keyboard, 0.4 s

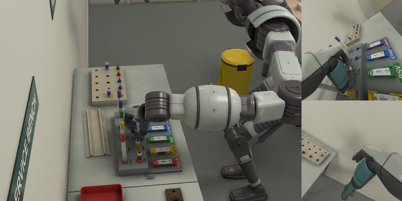R -81 731 1902, 0 100 0, -99 0 -11, 119, tips 21 -14 152, 30 130 154, 6 130 155. L -52 970 1193, -17 98 3, 54 12 -83, 2, tips 24 -40 133, 27 -70 136, 9 -55 84. Camera 1014, 1 57 82, 100 -1 0

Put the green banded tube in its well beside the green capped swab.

L> z5 thumb 0 4 0 index -1 -4 0
